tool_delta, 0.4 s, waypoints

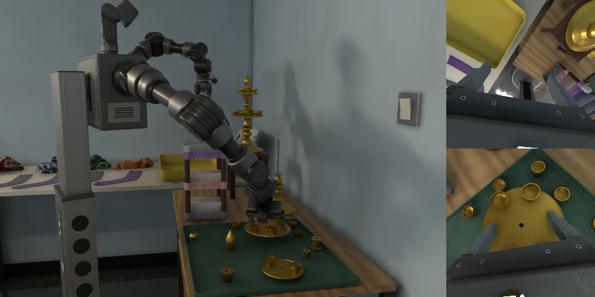R 156 479 1285, 20 77 61, 95 0 -30, 100. L -105 106 2024, 0 100 0, 51 0 -86, 110. Base. Camera 545, 0 16 99, 100 0 0

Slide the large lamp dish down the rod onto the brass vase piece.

R570546514512501486503 L500499500500500500500 B500500500
